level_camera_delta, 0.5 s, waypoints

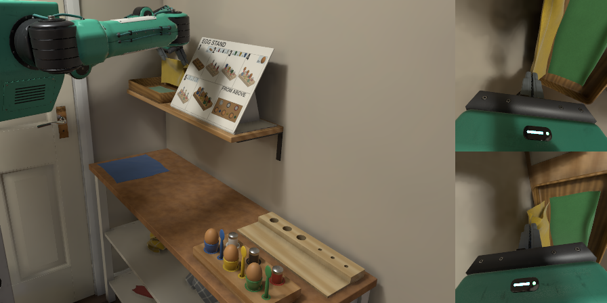R -177 249 1731, 37 88 29, -72 47 -51, 2. L -286 251 1877, 38 88 28, -70 47 -53, 2. Base. Camera 741, 1 35 93, 100 -3 0

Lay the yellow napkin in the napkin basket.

R445575459495500507499 L446576459495500507499 B500500500
